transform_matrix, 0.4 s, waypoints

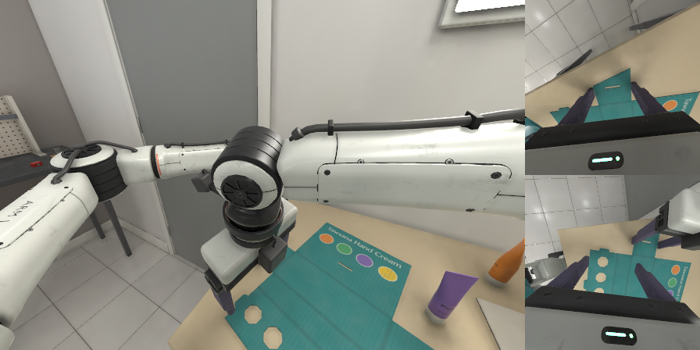R 355 151 951, 23 13 -96, 92 -34 17, 110. L 501 178 874, -7 -19 -98, 94 -35 0, 88. Base. Camera 153 39 1271, 81 38 -44, 43 -90 0
right matrix: 0.307 0.924 0.229 0.355 0.930 -0.342 0.132 0.151 0.201 0.172 -0.964 0.951; gripper: 0.110
left matrix: 0.342 0.937 -0.069 0.501 0.918 -0.349 -0.187 0.178 -0.199 0.000 -0.980 0.874; gripper: 0.088
base: 0.000 0.000 0.000

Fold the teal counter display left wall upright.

right matrix: 0.307 0.924 0.228 0.356 0.931 -0.341 0.132 0.151 0.200 0.172 -0.965 0.951
left matrix: 0.337 0.937 -0.092 0.501 0.920 -0.348 -0.180 0.179 -0.200 -0.025 -0.979 0.879; gripper: 0.082
